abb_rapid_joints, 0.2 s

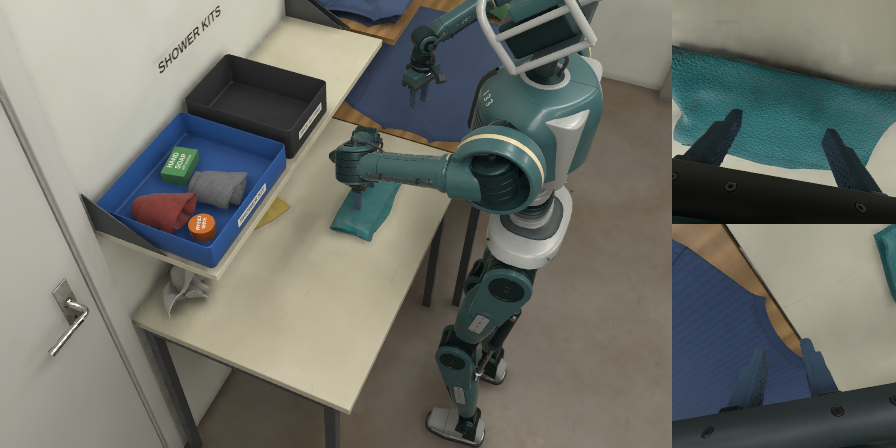R joints 96 67 -123 111 -97 63 -116, 389 -331 938, -1 1 -100, 33 94 1, 34. L joints 75 2 -118 73 -97 59 -103, 424 -20 824, -1 0 -100, 1 -100 0, 84. Torso joints 503. Base. Camera -87 1227 2255, 28 -59 -76, -91 -42 -1
T_ROB_R: MoveAbsJ [95.8,67.1,-122.7,110.6,-97.3,63.5,-116.3], vmax, fine, tool0;
T_ROB_R: g_MoveTo 34.4;
T_ROB_L: MoveAbsJ [75.3,2.2,-118.3,73.3,-96.8,58.9,-103.1], vmax, fine, tool0;
T_ROB_L: g_MoveTo 83.9;
Set_torso [503.4];
Set_base [0.0,0.0,0.0];

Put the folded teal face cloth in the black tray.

T_ROB_L: MoveAbsJ [74.3,1.9,-118.7,72.3,-97.3,58.2,-103.2], vmax, fine, tool0;
